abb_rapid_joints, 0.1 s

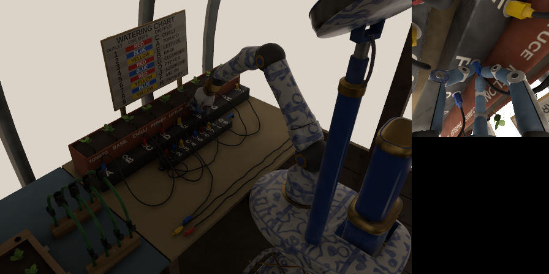R joints 14 39 3 93 15 17 -25, 689 -105 93, 54 -1 -84, 84 1 54, 10, tips 0 -18 147, 10 5 144, -8 5 142. Torso joints 490. Base. Camera -322 887 1037, 55 -57 -62, -73 -68 -1
MoveAbsJ [14.0,38.6,3.0,92.7,14.6,17.5,-25.1], vmax, fine, tool0;
g_MoveTo 10.0;
Set_thumb [0.0,-18.2,146.5];
Set_index [9.8,5.0,143.5];
Set_middle [-8.4,5.1,142.0];
Set_torso [489.6];
Set_base [0.0,0.0,0.0];

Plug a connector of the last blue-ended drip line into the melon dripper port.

MoveAbsJ [14.1,40.4,3.2,92.3,14.6,16.8,-25.3], vmax, fine, tool0;
g_MoveTo 0.0;
Set_thumb [0.0,-19.0,146.6];
Set_index [1.6,1.6,139.4];
Set_middle [-1.3,1.5,138.8];
Set_torso [488.7];
